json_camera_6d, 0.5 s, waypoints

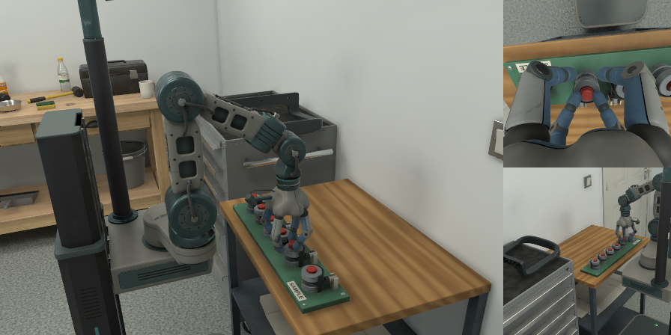R 93 192 1152, 2 92 39, 52 -34 78, 42, tips 0 -35 157, 35 0 157, 0 26 159, -26 0 159. Base. Camera 714, -3 -92 -39
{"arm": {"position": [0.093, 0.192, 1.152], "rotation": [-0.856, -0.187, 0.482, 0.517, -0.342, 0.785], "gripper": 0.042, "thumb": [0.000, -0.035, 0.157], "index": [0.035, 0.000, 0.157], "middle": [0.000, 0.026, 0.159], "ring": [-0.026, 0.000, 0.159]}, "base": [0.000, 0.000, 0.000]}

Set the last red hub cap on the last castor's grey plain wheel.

{"arm": {"position": [0.093, 0.194, 1.153], "rotation": [-0.856, -0.186, 0.482, 0.517, -0.342, 0.785], "gripper": 0.048, "thumb": [0.000, -0.035, 0.157], "index": [0.035, 0.000, 0.157], "middle": [0.000, 0.033, 0.159], "ring": [-0.034, 0.000, 0.159]}, "base": [0.000, 0.000, 0.000]}
